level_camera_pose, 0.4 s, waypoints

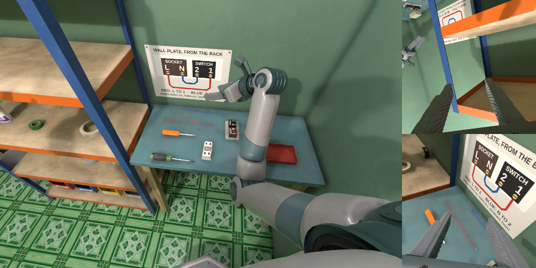R 54 443 594, -52 60 61, 73 -6 68, 66. L -660 251 317, 68 1 73, -73 -3 68, 60. Base. Head -17 49. Camera 723, 0 76 65, 100 0 0
R514611398448560561573494568066 L335563329568501573427497568060 B500500500 E500500

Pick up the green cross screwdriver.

R485639378433567531539496592066
